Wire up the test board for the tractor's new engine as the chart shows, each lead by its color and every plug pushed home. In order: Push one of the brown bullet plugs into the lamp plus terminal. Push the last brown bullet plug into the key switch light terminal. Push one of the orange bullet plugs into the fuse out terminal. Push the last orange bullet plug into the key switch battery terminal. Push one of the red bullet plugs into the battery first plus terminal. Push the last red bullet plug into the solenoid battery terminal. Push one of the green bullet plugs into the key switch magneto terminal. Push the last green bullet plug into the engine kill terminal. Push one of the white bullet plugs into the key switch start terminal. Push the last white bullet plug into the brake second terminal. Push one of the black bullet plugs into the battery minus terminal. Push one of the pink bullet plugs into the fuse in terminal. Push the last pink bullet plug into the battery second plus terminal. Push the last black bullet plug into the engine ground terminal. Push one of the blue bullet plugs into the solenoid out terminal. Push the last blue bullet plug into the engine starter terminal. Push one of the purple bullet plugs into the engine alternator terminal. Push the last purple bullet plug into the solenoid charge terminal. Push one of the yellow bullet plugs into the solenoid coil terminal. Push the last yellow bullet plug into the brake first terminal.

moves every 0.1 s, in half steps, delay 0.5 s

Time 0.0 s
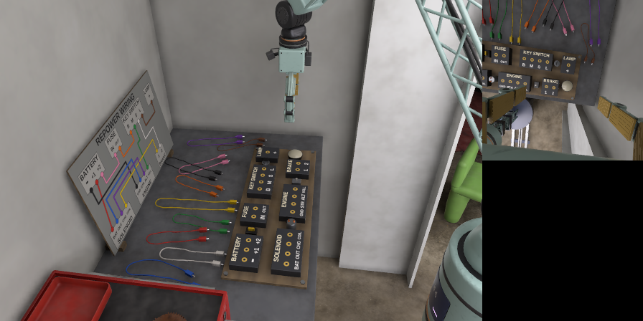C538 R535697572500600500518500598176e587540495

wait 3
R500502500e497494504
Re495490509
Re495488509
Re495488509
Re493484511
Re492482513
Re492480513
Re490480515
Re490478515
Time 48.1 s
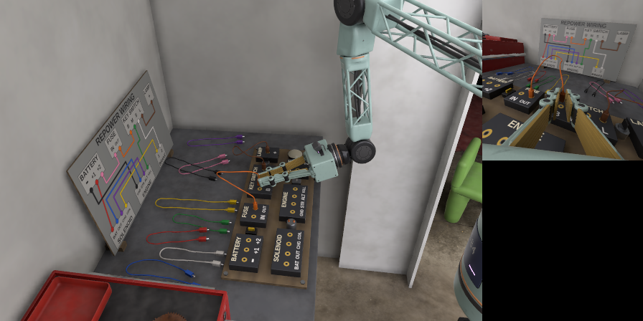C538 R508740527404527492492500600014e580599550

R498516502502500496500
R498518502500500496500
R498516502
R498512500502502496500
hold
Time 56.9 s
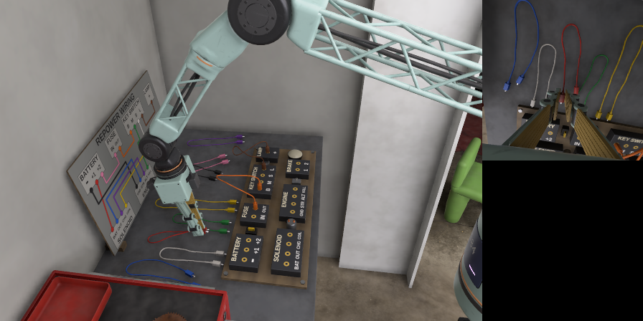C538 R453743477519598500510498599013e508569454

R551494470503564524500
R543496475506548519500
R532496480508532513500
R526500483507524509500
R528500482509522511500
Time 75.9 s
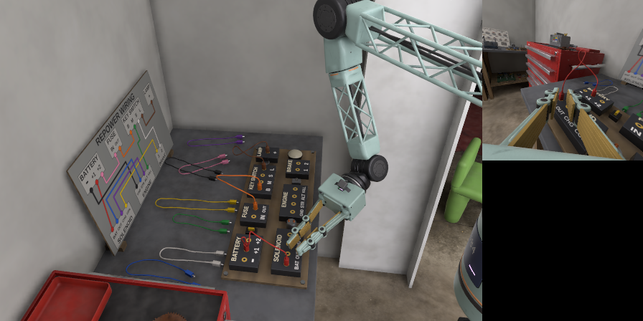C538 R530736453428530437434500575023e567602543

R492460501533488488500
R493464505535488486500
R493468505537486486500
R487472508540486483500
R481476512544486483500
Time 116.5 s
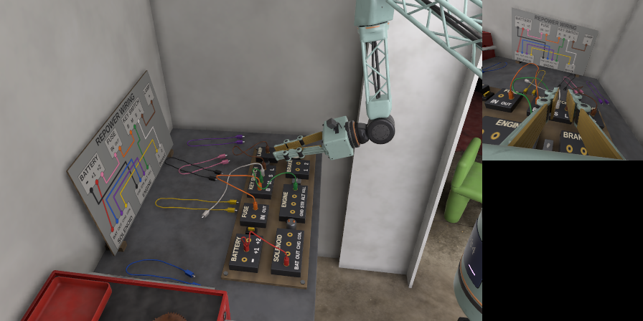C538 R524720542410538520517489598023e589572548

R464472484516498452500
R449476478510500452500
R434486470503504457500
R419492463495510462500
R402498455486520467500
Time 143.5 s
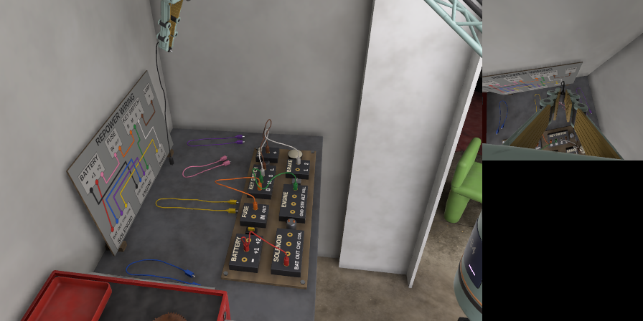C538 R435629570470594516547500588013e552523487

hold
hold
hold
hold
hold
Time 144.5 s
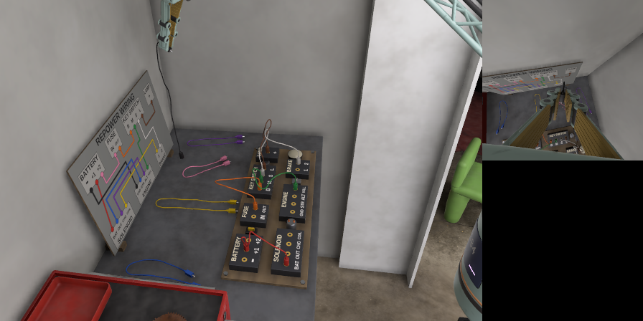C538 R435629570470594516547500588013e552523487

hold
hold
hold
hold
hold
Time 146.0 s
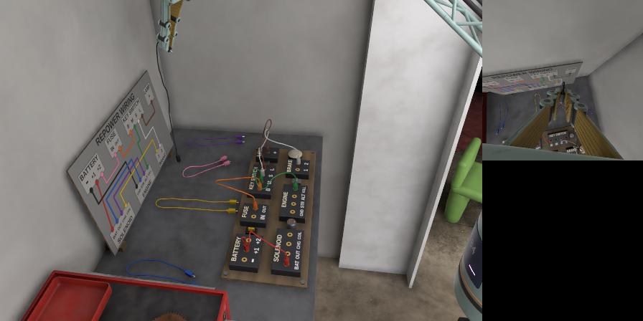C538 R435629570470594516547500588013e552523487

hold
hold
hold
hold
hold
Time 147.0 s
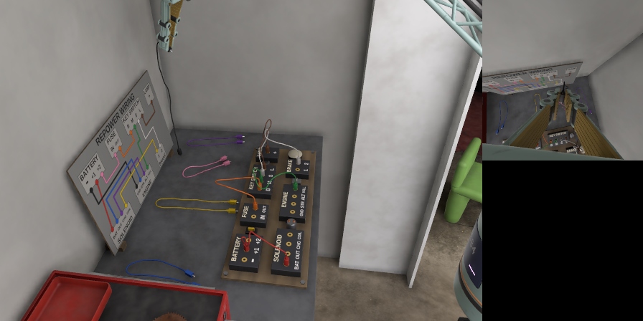C538 R435629570470594516547500588013e552523487

hold
hold
hold
hold
hold
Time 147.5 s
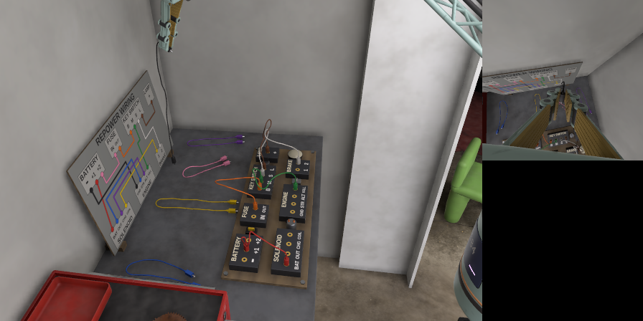C538 R435629570470594516547500588013e552523487

hold
hold
hold
hold
hold
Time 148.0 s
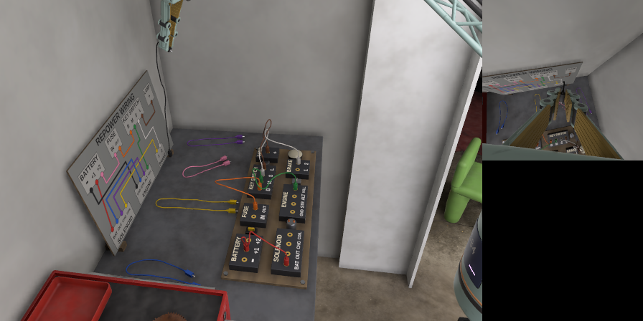C538 R435629570470594516547500588013e552523487

hold
hold
hold
hold
hold
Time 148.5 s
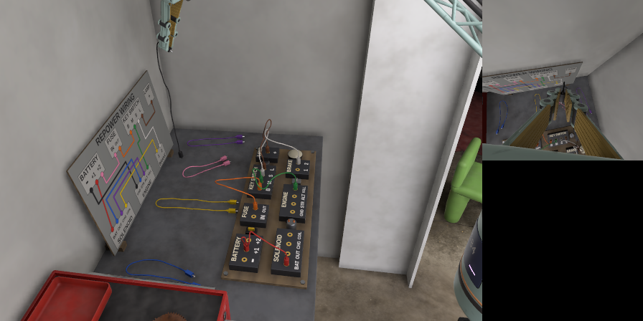C538 R435629570470594516547500588013e552523487

hold
hold
hold
hold
hold
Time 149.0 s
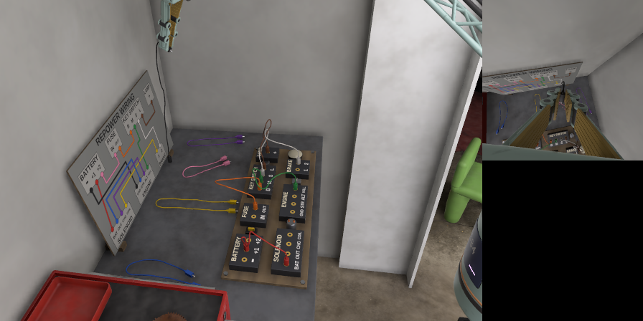C538 R435629570470594516547500588013e552523487

hold
hold
hold
R498498470
R497496438500502498500
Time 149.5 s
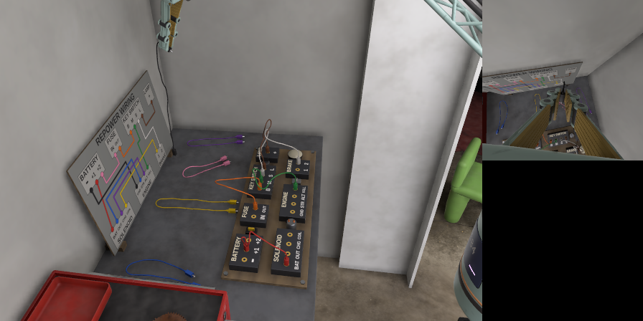C538 R435629570470594516547500588013e552523487

R497490422
R496492420
R496494404
R496494382
R496490370
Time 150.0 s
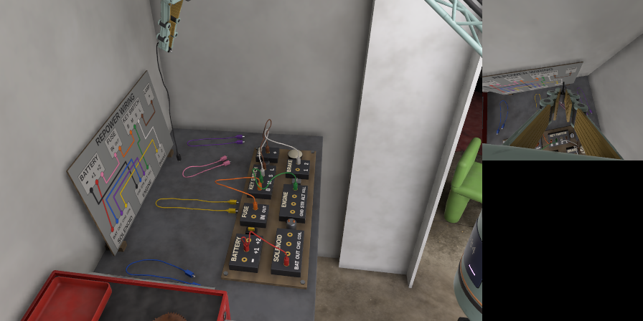C538 R434629568469594515547501588013e552521485

R496494370
R499500371498500496500
R500502371
R500506371
R502512371
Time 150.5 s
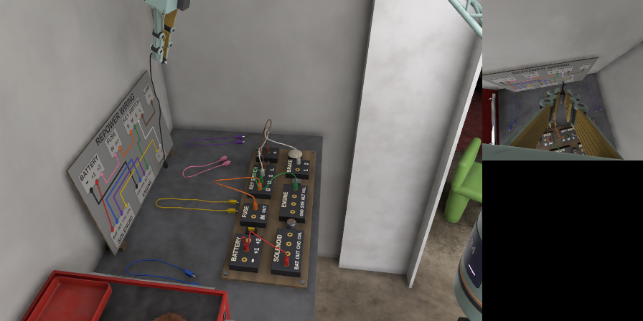C538 R434627542470594517548500588013e554509470

R507524374
R510538380498498498500
R513558392498498500500
R517580405496500500500
R521600427492504503500
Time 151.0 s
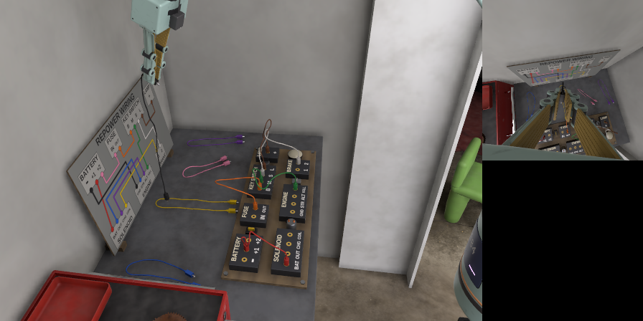C538 R433627507470594518548499588013e557497449

R528610444488510503500
R541612459481526510500
R554606465474542517500
R557588471474544517500
R552574478478540515500
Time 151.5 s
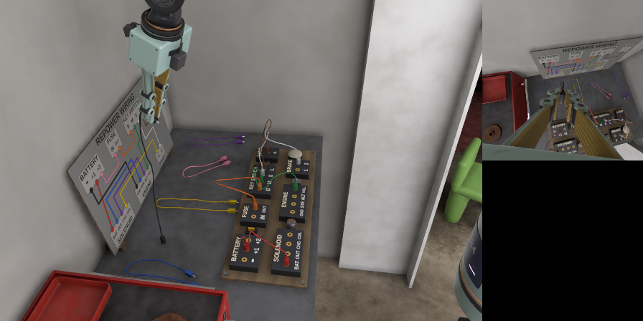C538 R437640475470594518548499588013e556494434

R546566478481536510500
R534550484487526508500
R523530491494514503500
R517524492498510500500
R517524492500510500500
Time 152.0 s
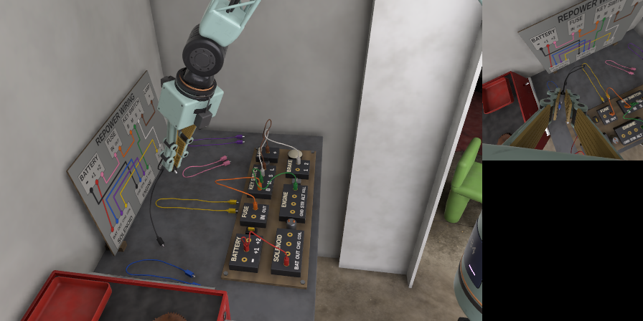C538 R448668463462592512569519570013e551498434

R517524494500510502500
R517522494500510502500
R517524494498510502500
R519524492498510502500
R529536486500514504500
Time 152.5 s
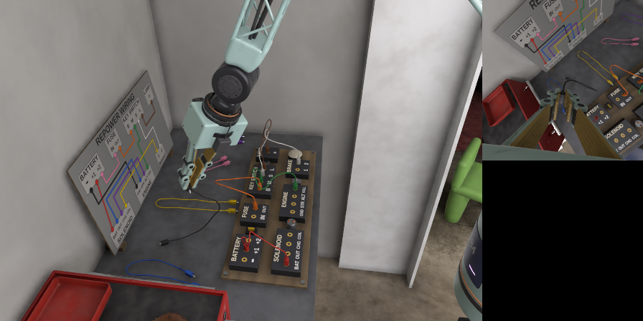C538 R457681459458590511580531551013e548501435

R551560476507522507500
R569572468515526508500
R578564464527524509500
R579550466537518506500
R569538473547512502500
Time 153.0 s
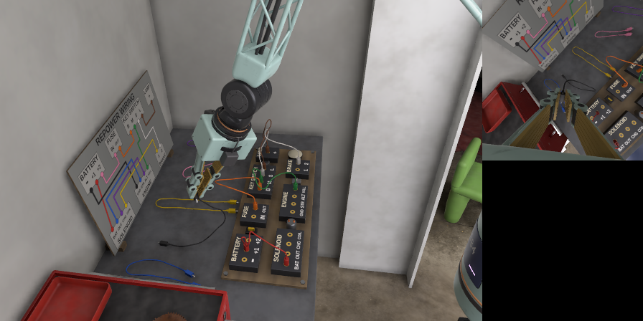C538 R461687457457589515584534542013e544504434

R556530479552508500500
R542530483554504499500
R529532486552502500500
R517534492550502500500
R511538495546502498500
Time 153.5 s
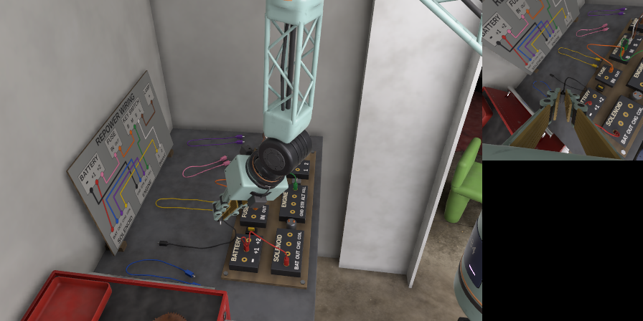C538 R479703449454581536588536532013e530517418

R507542495544502499500
R508548497542502501500
R505556495538500501500
R502562496534500502500
R500564498529500503500
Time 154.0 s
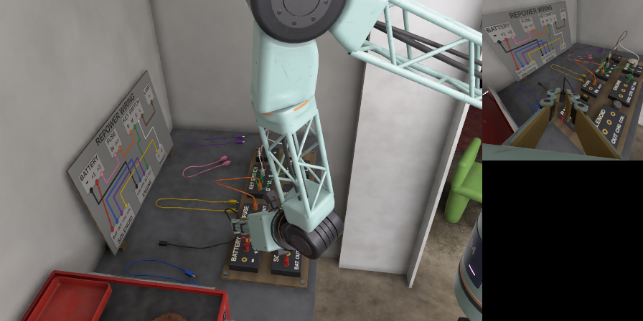C538 R489710446454561565588522542013e512545386

R500560498518500502500
R502548500508500501500
R500524500
R500506500
hold
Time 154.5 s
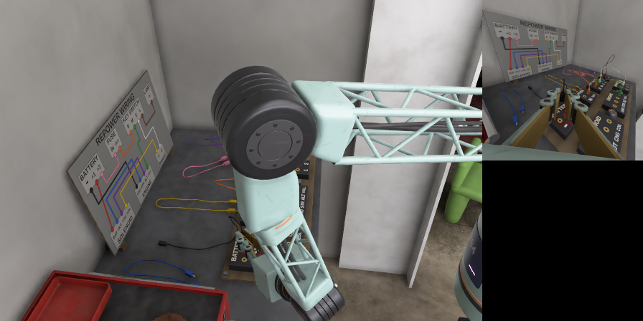C538 R491725445456531584589503545013e502584367

hold
R500506500
R500514500
R500522500
R500526500
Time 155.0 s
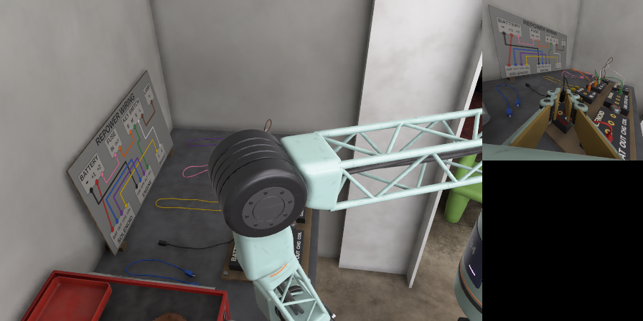C538 R491734445456522587589500545013e500602363

R500524500
R500520498
R502516500
R500514500
R500510500
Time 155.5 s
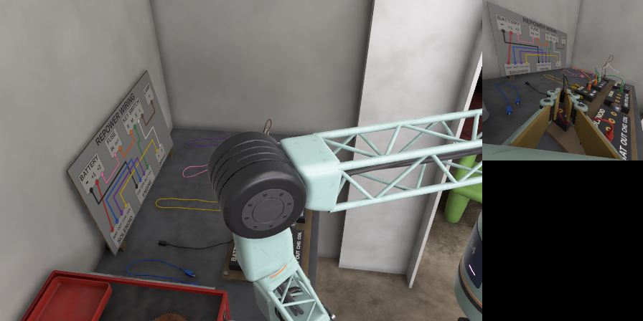C538 R491737445456522587589500545013e499604363

R500508500
R500506500500500498500
R500504500
hold
hold
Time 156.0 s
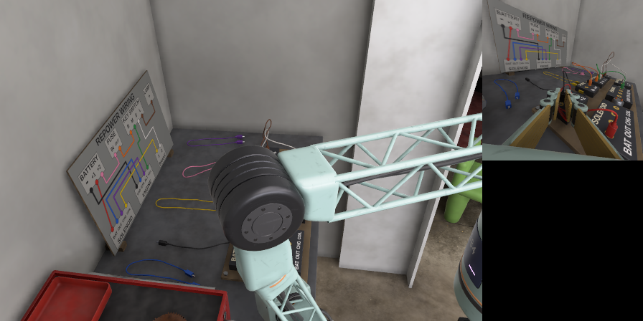C538 R491742445456522587589500545013e499610363

R500510502
R500516502
R500520502498500498500
R500520502496500497500
R500518502494500497500
R500512502
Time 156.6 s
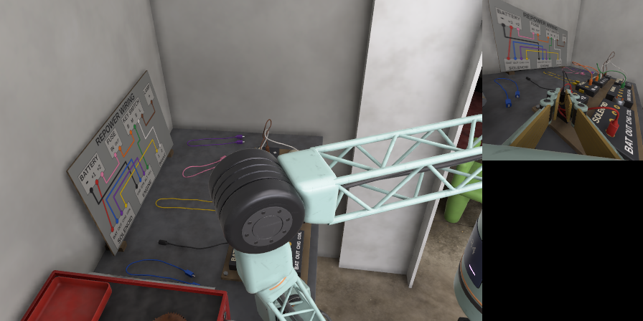C538 R491743445456522587589500545013e499611363

R500510502
R500506502
R500506502498500498500
hold
hold
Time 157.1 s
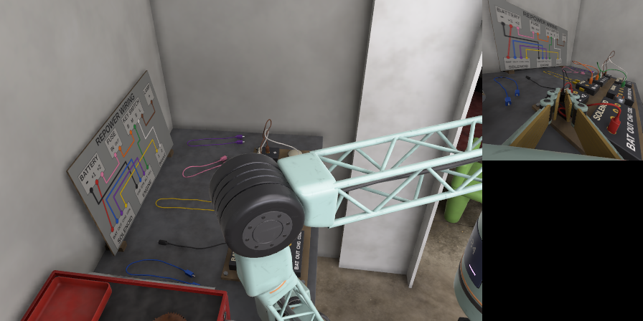C538 R491745445456522587589500545013e499612363

R500500500500500500500
hold
hold
hold
R500500500500500500510
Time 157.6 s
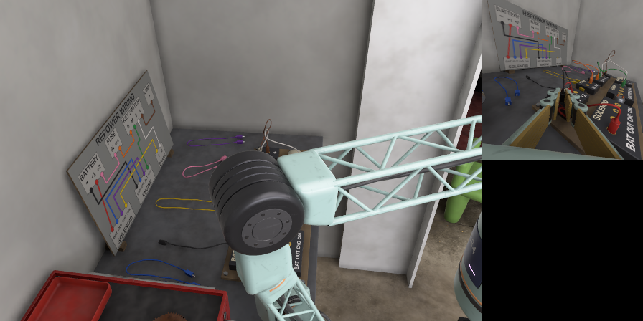C538 R491745445456522587589500545013e499612363

hold
hold
hold
R503498492500500498500
R514490468
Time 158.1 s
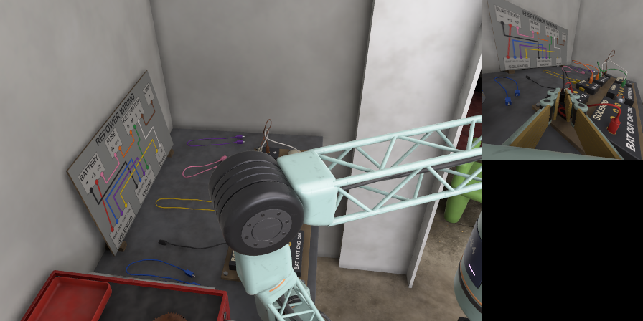C538 R491745445456522587589500545013e499612363

R524466453496500498500
R523426455492500501500
R515402472488502501500
R506412487478504503500
R500430498472506503500
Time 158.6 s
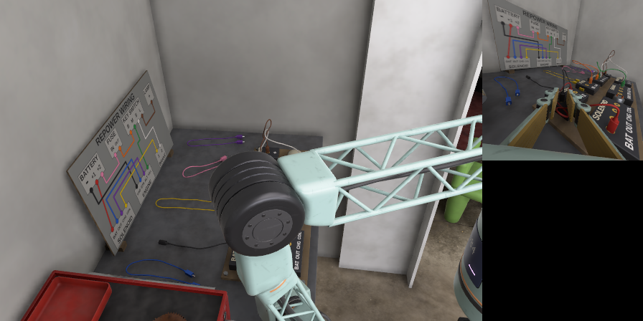C538 R492744444456523587589500545023e499611362

R498438504468508504500
R499446506465510506500
R499452508461510507500
R497456510459510507500
R496462515454514506500
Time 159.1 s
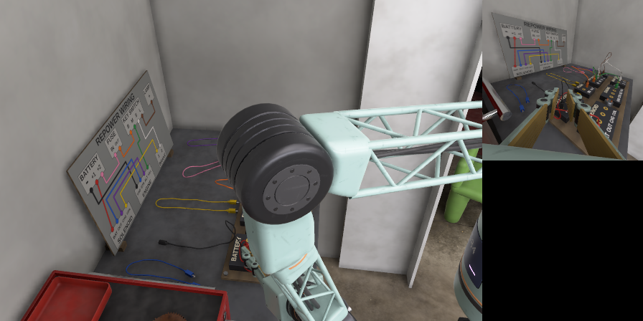C538 R496725435455533583589507545023e505586354

R494466519452516506500
R493470525450516506500
R494472531450516504500
R490476537450516502500
R487482546454514500500
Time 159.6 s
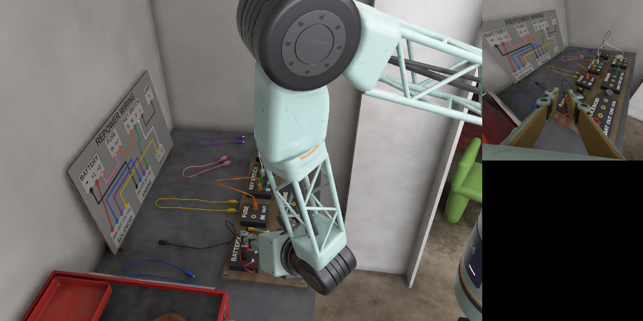C538 R496711437459558571591527531023e513549371

R487486556457512497500
R486488564459508497500
R483490573463506494500
R484494581467504494500
R480496581473500493500
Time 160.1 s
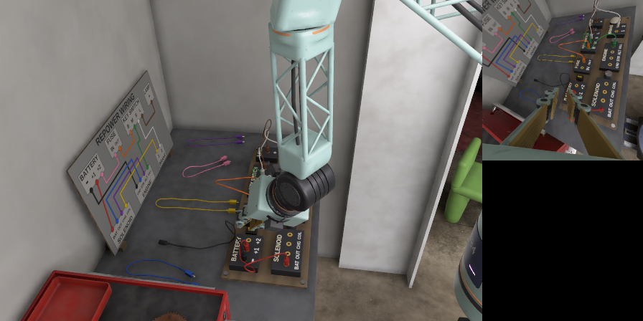C538 R493704444465582546592538502023e527519402

R482498583479496492500
R481498579483494494500
R477498577487492494500
R471496596489486491500
R468498619490478487500
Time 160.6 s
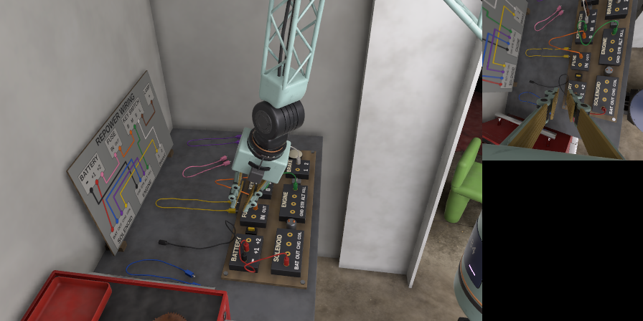C538 R489702463473594520594531484023e540508435

R469502631494470485500
R469504627498464486500
R469504625503458488500
R469508627506452487500
R469510627510446485500
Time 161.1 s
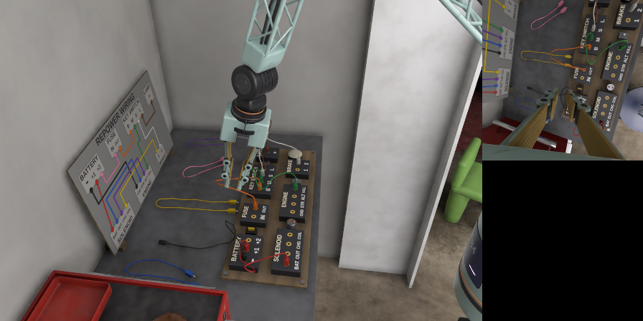C538 R484702487481598504597520489023e545512459

R471514624510438485500
R472520616510430485500
R473528608510426485500
R473536594508424485500
R478542583506422483500
